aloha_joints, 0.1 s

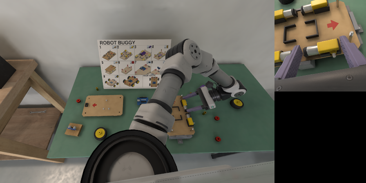R joints 29 102 127 82 65 111 -5, 528 -324 66, 7 81 -58, 100 -9 0, 69. Torso joints 653. Base. Head -7 54. Camera 242 -9 634, 58 -7 -81, -13 -99 0
[0.510, 1.776, 2.219, 1.427, 1.128, 1.933, -0.092, 0.63, 0.653, 0.000, 0.000, 0.000, -0.128, 0.948]

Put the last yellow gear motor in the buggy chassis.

[0.511, 1.778, 2.217, 1.426, 1.126, 1.936, -0.092, 0.70, 0.653, 0.000, 0.000, 0.000, -0.128, 0.948]
